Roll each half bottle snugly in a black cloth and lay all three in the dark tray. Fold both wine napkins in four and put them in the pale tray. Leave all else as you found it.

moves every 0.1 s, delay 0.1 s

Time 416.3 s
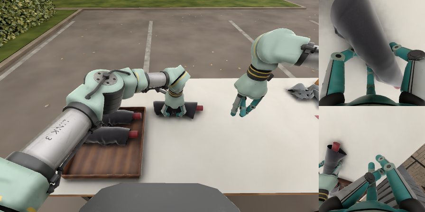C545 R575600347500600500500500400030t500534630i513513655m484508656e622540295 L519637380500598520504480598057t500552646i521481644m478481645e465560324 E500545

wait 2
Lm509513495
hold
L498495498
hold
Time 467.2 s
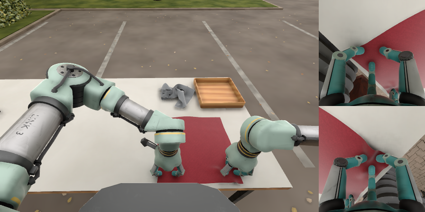C545 R567640309500600501500501400025t500478645i518510644m483510645e631563285 L508640309500600500500500600039t500528646i523486646m476486646e445557328 E500545

Rt500493502i507504502m492504502 L499502499i488507495m513507495
R499502499t500492502i508504502m491505502 Lt500495499i495503499m505503499
Rt500492502i509504503m491505502 L499500499t500500501i501499502m499499502
Rt500492502i509504503m491505502 L499501499t500502502i504498503m496498503
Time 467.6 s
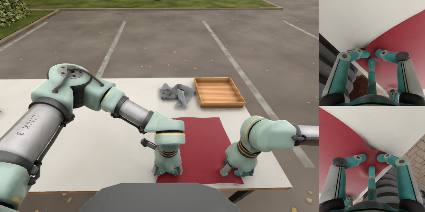C545 R567640308500600500500500400034t500474645i521513645m479512645e631563285 L508640309500600500500500600017t500518643i514492642m486492642e445557327 E500545

Rt500493502i509504503m492505503 L499502499t500503503i504498503
R500502498t500493502i509504503m493504503 Lm497498502
Rt500494502i507504503 Li504498502m497498502
R499502499t500499501i502501501m498501501 L500503500t500504502m497498502
R498502501t500510497i489494496m511494496 L501502501t500504502i504498502m496498502
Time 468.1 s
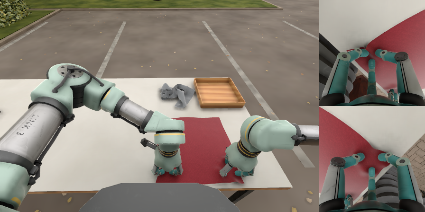C545 R567640309500600500500500400038t500471646i522513646m476513646e631563285 L508640309500600500500500600020t500518644i516491644m484491644e445557328 E500545

R497502502t500519493i478487489m522488489 L502502501t500502501i501499501m499500501
R497502502t500523490i473484484m527484484 L502502502t500498500i496502499m504503499
R496500502t500517492i479488487m521488487 L502502502t500494498i490506496m509506496
R496500502t500511496i486493493m514493493 L502502502t500491496i487508493m513508493
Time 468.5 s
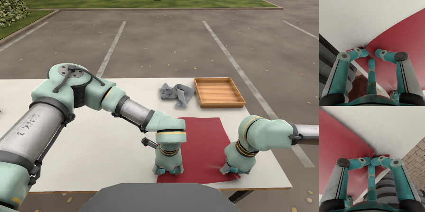C545 R566641309500600500500500400001t500489640i506502638m492503638e630563286 L509640310500600500499500600014t500516644i513492643m487492644e445557327 E500545

R496500502 L502501500t500492497i488507494m511507494
R496501501t500511495i485493492m515493492 L502501500t500494498
R496502501t500513493i483492490m517492490 L502501501i496503499
R496503501t500514493i482492490m518491490 L502502502t500494498i496503498m506505497
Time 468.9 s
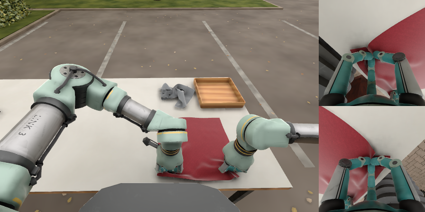C545 R565641310500600500500500400001t500489642i506502640m493502640e629563288 L510641311500600500500500600001t500511642i505497640m494495641e446557327 E500545

R496502502t500515492i482492489m518491489 L502502502i495503498
R497502503 L502502502
R497503502t500515491i481491487m519490487 L502502502t500494498m507506496
hold
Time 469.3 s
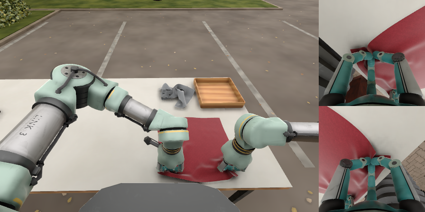C545 R565641311500600500500500400000t500490643i506502641m493503641e628563289 L511641312500600500500500600001t500510642i505496640m494494641e447557328 E500545

R499502500 Li494504497
R499502500
Lt500494497
Lm507507495
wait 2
R500499500 L499500501
R500495501 L499496501
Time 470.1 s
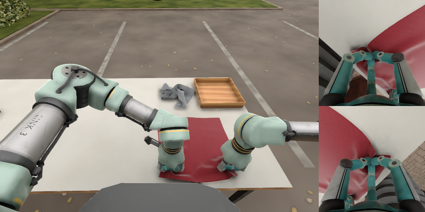C545 R564640311500600500500500400000t500490643i506502641m493503641e628563289 L511640312500600500500500600000t500510643i505496640m494494642e447557328 E500545

R501490502 L498491502
R501485502 L497485501t500493497
R500479502 L497479501
R500475503501499500500 L498476501i493504496m508506495
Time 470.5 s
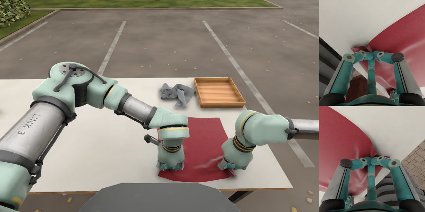C545 R565637312500600500500500400001t500490643i506502641m492503642e629560288 L510637312500600500500500600000t500511643i505496641m494495642e445554327 E500545

R500474504 L498474503t500492497i493505496
R500474505 L499474504
R499474505 L499474505m509507495
R499474505 L499474505t500492496i492505495
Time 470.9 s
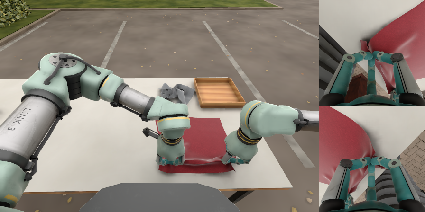C545 R565628314500600501500501400000t500490643i506502641m492503642e629555288 L510628314500600500500500600000t500510644i505496641m494495642e444547327 E500545

R499474505 L499474505t500491496i492506495
R499473505 L499474505m510507493
R498473504 L499474504i491506495
R499473503 L499474504t500490495m510508493
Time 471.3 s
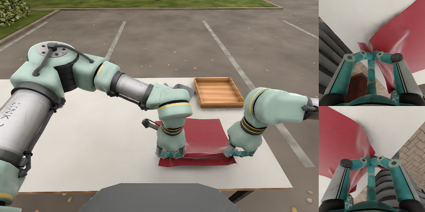C545 R565619316500600501500501400000t500490643i506502641m492503642e629549288 L510619316500600500500500600000t500510644i505496642m494495643e443541326 E500545

R499474501 L499474502
R499474500499500499500 L499473500m511508493
R499474499 L499473499
R499473499 L499473498i490506494
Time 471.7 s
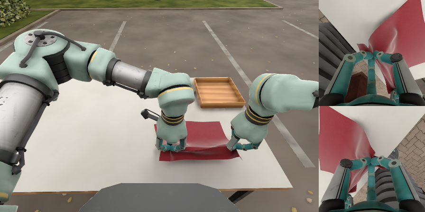C545 R565610317500600500500500400000t500490643i506502641m492503642e629543288 L510610317500600500500500600000t500510645i505497642m494495643e442534325 E500545

R499473498500500500500 L499474498
R499473498 L499474498
R499473498 L499474498
R499473498 L499473497
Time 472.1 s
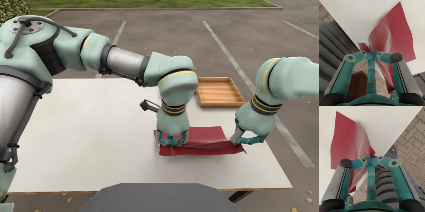C545 R565600316500600500500500400000t500490643i506502641m492503642e629537287 L510601316500600500500500600000t500510645i505497643m494495644e441528324 E500545

R499473497 L499473497
R499473496 L499473497
R499474496 L499473497
R499474496 L499474496
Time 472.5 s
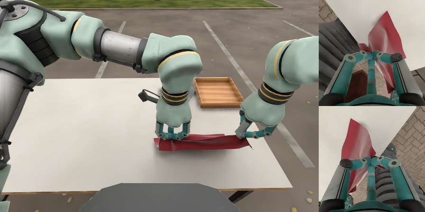C545 R565591316500600500500500400000t500490643i506502641m492502642e628532285 L510591316500600500500500600000t500510645i505497643m494495644e440522322 E500545

R499474496 L499474495
R499473495 L499474494
R498474494 L499474493
R498474493 L499475493
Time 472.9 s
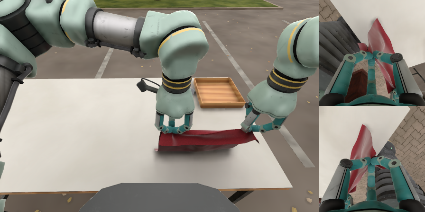C545 R565582314500600500500500400000t500490643i506502641m492502642e628526283 L510582314500600500500500600000t500510645i505497643m494495644e440516320 E500545

R499477493 L499477493
R499480493 L499480494
R499485494 L499485495
R499489496 L499489496
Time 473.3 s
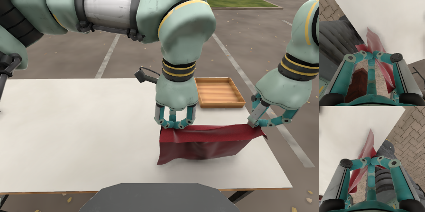C545 R565574312500600500500500400000t500490643i506502641m492502642e628522282 L510574313500600500500500600000t500510645i505497643m494495644e440512318 E500545

R499493498
hold
hold
hold
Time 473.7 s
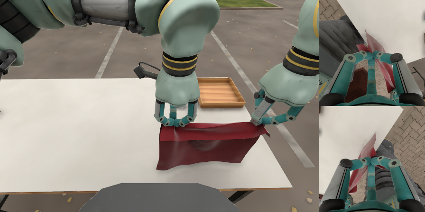C545 R565572312500600500500500400000t500490643i506502641m492502642e627521281 L510572312500600500500500600000t500510645i505497643m494495644e440511317 E500545

hold
hold
hold
hold
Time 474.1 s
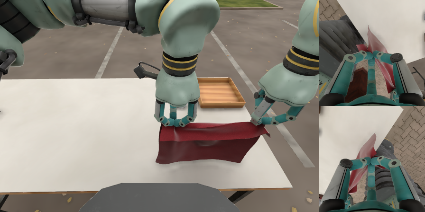C545 R565572312500600500500500400000t500490643i506502641m492502642e627521281 L510572312500600500500500600000t500510645i505497643m494495644e440511317 E500545

hold
hold
hold
hold
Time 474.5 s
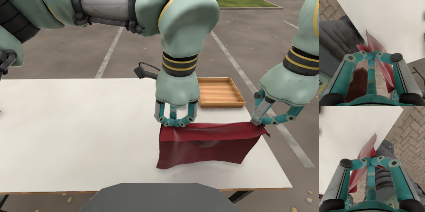C545 R565572312500600500500500400000t500490643i506502641m492502642e627521281 L510572312500600500500500600000t500510645i505497643m494495644e440511317 E500545

hold
hold
hold
hold
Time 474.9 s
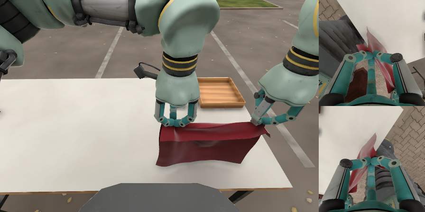C545 R565572312500600500500500400000t500490643i506502641m492502642e627521281 L510572312500600500500500600000t500510645i505497643m494495644e440511317 E500545

hold
R499501499 L498501499
R499504501 L498504500
R499508503 L499508502
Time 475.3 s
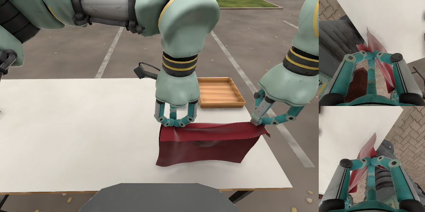C545 R565573312500600500500500400000t500490643i506502641m492502642e627521281 L510573312500600500500500600000t500510645i505497643m494495644e440511317 E500545

R499510505 L499510505
R499512507 L499512507
R499514509501500500500 L499514509
R499514512 L499514512
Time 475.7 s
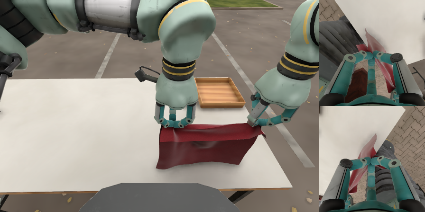C545 R565577314500600500501500400000t500490643i506502641m492502642e627525283 L510577314500600500500500600000t500510645i505497643m494495644e440514319 E500545

R498512514 L499513514
R498510516 L498511516
R499510518 L498510517
R499510518 L499510518
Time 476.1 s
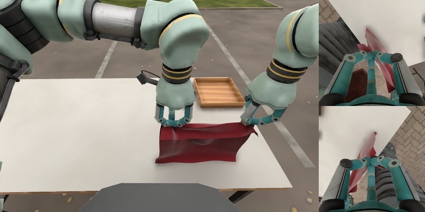C545 R565582320500600500500500400000t500490643i506502641m492502642e626528287 L510582320500600500500500600000t500510645i505497643m494495644e440517320 E500545

R499511517 L499511517
R499511516 L499512516
R499511515 L499512515
R499511516 L499512515
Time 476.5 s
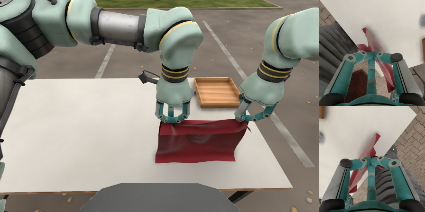C545 R565586327500600500500500400000t500490643i506502641m492502642e625531290 L510586326500600500500500600000t500510645i505497643m494495644e440521321 E500545

R499512515 L499512515
R499512515 L499513516
R499513515 L499513515
R499513515 L499513515
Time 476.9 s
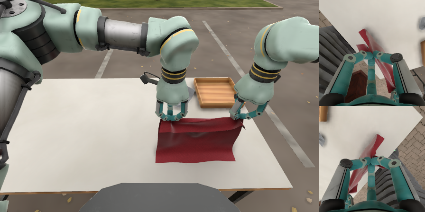C545 R565591333500600500501500400000t500490643i506502641m492502642e623535293 L510591333500600500500500600000t500510645i505497643m494495644e441524323 E500545

R499513515 L498513514
R498513514 L498513514
R498513514e493507509 L499513514
R499513514 L499514514
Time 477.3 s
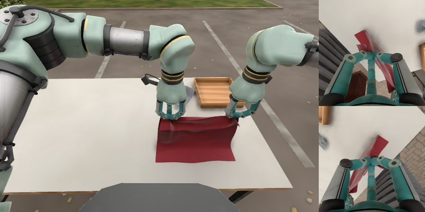C545 R565597339500600500501500400000t500490643i506502641m492502642e621538296 L510597338500600500500500600000t500510645i505497643m494495644e442528324 E500545

R499513514 L499514514
R499513514 L499514514
R499514514 L499514514
R499513514 L499514514
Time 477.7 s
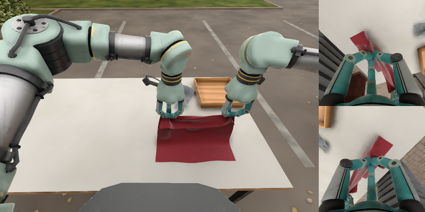C545 R565602344500600500501500400000t500490643i506502641m492502642e619541299 L510602344500600500500500600000t500510645i505497643m494495644e443532325 E500545

R499513514 L499513514
R499513514 L499513514
R499514514 L499514514
R499513514 L499514515
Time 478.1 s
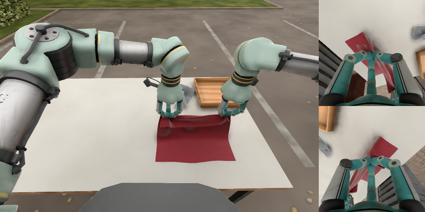C545 R565607350500600500500500400000t500490643i506502641m492502642e616545302 L510607349500600500500500600000t500510645i505497643m494495644e445536325 E500545

R499513515 L499514514
R499513515 L499513514
R499513514 L499513514
R499511512 L498512513
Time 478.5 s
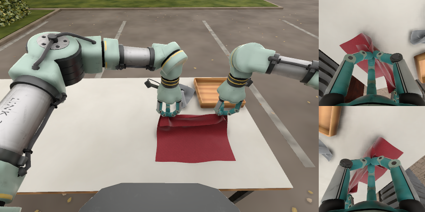C545 R565613356500600500500500400000t500490643i506502641m492502642e613549305 L510613355500600500500500600000t500510645i505497643m494495644e447540326 E500545

R499510510 L498510510
R499507508 L499507507
R499505505 L499505505
hold
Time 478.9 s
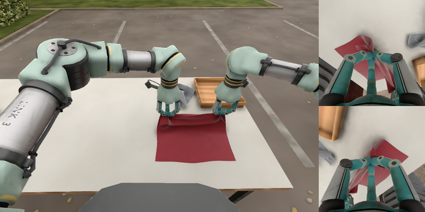C545 R565617360500600500500500400000t500490643i506502641m492502642e611551306 L510617359500600500500500600000t500510645i505497643m494495644e449543326 E500545

hold
R499498499
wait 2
R499500498499500500500 L499500498499500500500
R499501496498500500500 L499501496498500500500
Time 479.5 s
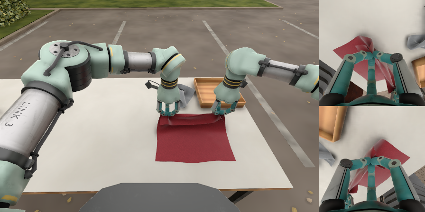C545 R565617360500600500500500400000t500490643i506502641m492502642e611552307 L510618360500600500500500600000t500510645i505497643m494495644e449543326 E500545

R499503494496500499500 L499503494496500500500
R498504492495501499500 L499503492495500500500
R498504489494501500500 L499503489494500500500
R499503487493500500500 L499503487494500500500
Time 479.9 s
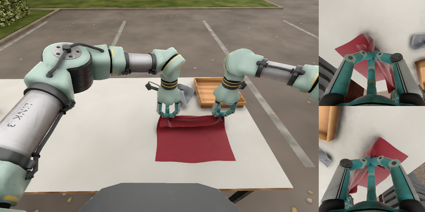C545 R565619358500600494500494400000t500490643i506502641m492502642e610552307 L510619357500600494500506600000t500510645i505497643m494495644e450544326 E500545

R500502485493500500500 L499502485494500500500
R499501484494500500500 L499502483494500500500
R499501484494500500500 L498502483494500500500
R499501484495500500500 L499502484494500500500
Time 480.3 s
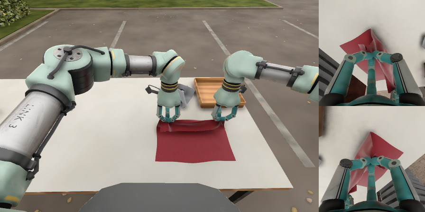C545 R565621352500599486500486401000t500490643i506502641m492502642e611552307 L510620352500599486500514599000t500511645i505497642m494495644e450546327 E500545

R499502484495500500500 L499502484495500500500
R499503485496500500500 L499503485496500500500
R499505485496500500500 L499505485497500500500
R499507485497500499500 L499507485497500500500
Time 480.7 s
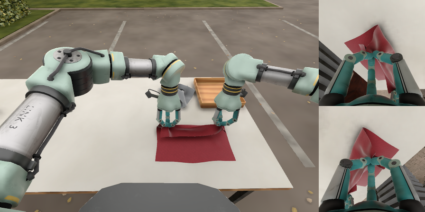C545 R565622347500598481500481402000t500490643i506502641m492502642e612552306 L510622347500598481500519598000t500511645i505497642m494495644e449547327 E500545

R499508486497500499500 L499508486497500500500
R499508487497500500500 L499509486497500500500
R499509487497500500500 L499509487
R499509488 L499509488498500500500
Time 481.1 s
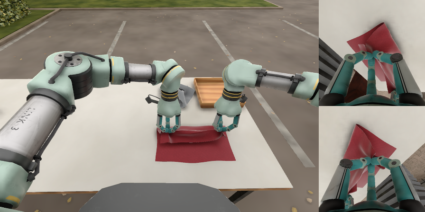C545 R565626342500597477500477403000t500490643i506502641m492502642e613554305 L510626342500597477500523597000t500511645i505497642m494495644e448550327 E500545

R499510488 L499510488
R499510489501500500500 L499511488501500499500
R499511489502500500500 L499512489
R499511491503500500500 L499511490503500500500
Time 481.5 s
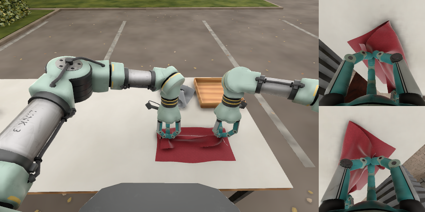C545 R565630338500597477500477403000t500490643i506502641m492502642e614557304 L510630338500597477500523597000t500511645i505497642m494495644e446553327 E500545

R499511492504500500500 L498511492504500500500
R500511493506500500500 L498511494506500500500
R500510495508500500500 L499511495508500500500
R499509495509500500500 L499509495509500500500
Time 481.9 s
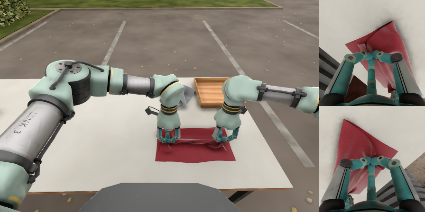C545 R565635336500599484500484401000t500490643i506502641m492502642e617560301 L510635336500599484500516599000t500511645i505497642m494495644e445555327 E500545

R499507496509500500500 L499507496509500500500
R499505497508500500500 L499506497508500500500
R499504498506500500500 L499504498506500500500
R499503498505500500500 L499503498505500500500t500489495
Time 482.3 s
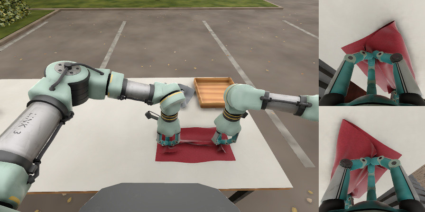C545 R565637336500600494500494400000t500490643i506502641m492502642e620562299 L510637336500600494500506600000t500511645i505497642m494495644e444555327 E500545

hold
R499499499
Lt500489494m512508492
Li490507493m512509492
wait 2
R499500499501500500500 L500500499501500500500
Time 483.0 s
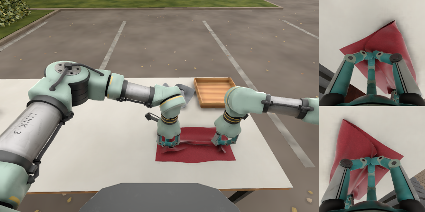C545 R565638336500600497500497400000t500490643i506502641m492502642e620563298 L510638336500600496500504600000t500510645i505496643m494495644e444555327 E500545

R499501498502499500500 L500501499502500499500
R500502498503499500500 L500503499503500499500
R500502498 L499503499503500500500
R499501498502500500500
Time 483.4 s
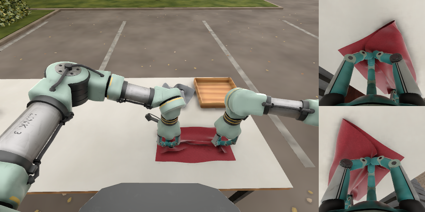C545 R565639336500600499501499400000t500490643i506502641m492502642e621564297 L510639336500600499500501600000t500510645i505497643m494495644e444556327 E500545

R499500499
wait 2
R499499499
hold
R499500499
hold
R500500498
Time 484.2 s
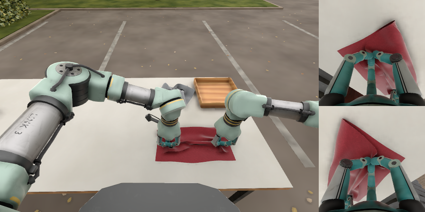C545 R565640336500600500501500400001t500490643i506502641m492502642e621564297 L510639336500600500500500600000t500510645i505497643m494495644e445556327 E500545

R500500497 L498500497
R501500496i482491487m519491487 L497500496t500490495i491506495m510508493
R502499495t500515492i482491488 L497499495t500495498i497502499m504504497
R502499494t500513493i484492490m516492490 L497499496t500504501i507497503m495499502
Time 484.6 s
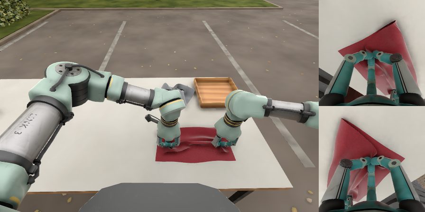C545 R566640335500600500501500400001t500490643i506502641m492502642e622564296 L510639335500600500500500600000t500510645i505496643m494495644e444556327 E500545

R502500495t500506498i493498497m508497497 L496500496t500506501i509495503m492497502
R502500495t500494502i506505503m495505503 L496500496t500510501i513493503m488495502
R502500495t500491503i511508505m491508504 L496499495t500510501m491495502
R502500495t500487503i515510505m487510505 L496500496t500512501i510494501m492495501
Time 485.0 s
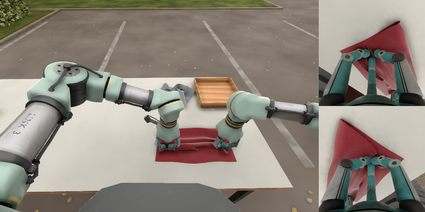C545 R567640334500600500501500400008t500486645i510506644m489505644e623564295 L509639334500600500500500600020t500518646i515491646m484491646e443556327 E500545

R502499495t500487503i511507503m489508503 L497500496t500509501i509495501m494496501
R502500495t500485502i511507502m489507502 L497500496t500510500i510495501m492494500
R502501495t500488501i509506501m490506501 L497500496i509495501m492495500
R502501495t500488501i511506501m489507501 L496500496t500510500i511495501m490493500
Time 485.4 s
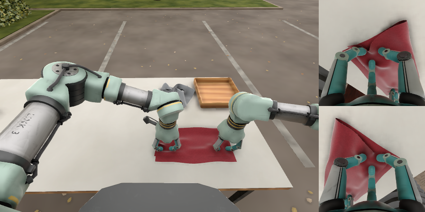C545 R567639332500600501501501400034t500473646i520512646m479512646e624564294 L508639333500600500500500600038t500529646i522487646m478487646e442556327 E500545

R502500495t500490500i510506501m490507501 L496500496i510495501
R502500495t500489500i512507501m489508501 L496500496t500508500i511494501m491494500
R502500495i511506501 L497500495t500504500i505497501m496498501
R501500494t500498500i512507501m490507500 L497500495t500503500i505498501m497499501
